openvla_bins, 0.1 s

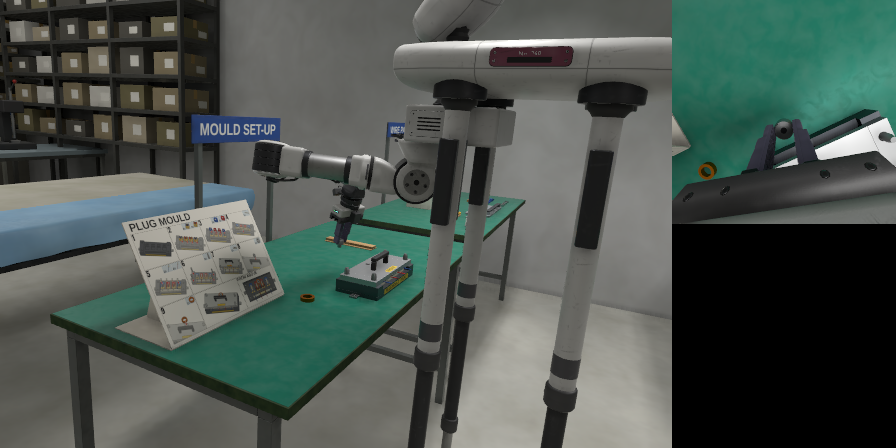R 15 49 1583, -24 89 38, 68 -12 72, 24. Base. Camera 523, 6 -97 -22

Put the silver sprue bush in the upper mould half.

144 131 122 128 129 128 0 128 128 128
